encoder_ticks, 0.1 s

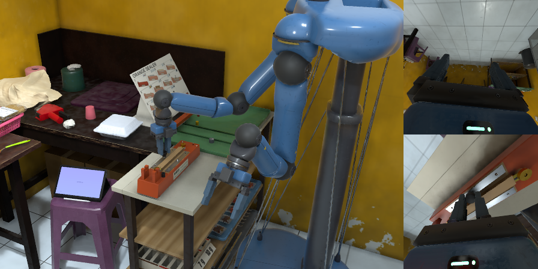R joints -33 38 69 0 -106 -107, 554 96 100, 0 0 -100, -64 -77 -1, 23. L joints 66 -7 145 0 -104 0, 227 543 198, 23 52 -82, -91 41 0, 94. Torso joints 620. Base. Camera 44 1523 932, 21 -87 -45, -97 -25 2
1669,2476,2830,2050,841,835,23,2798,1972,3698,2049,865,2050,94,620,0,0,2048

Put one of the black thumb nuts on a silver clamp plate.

1669,2475,2823,2050,850,835,0,2797,1972,3698,2049,865,2050,94,620,0,0,2048
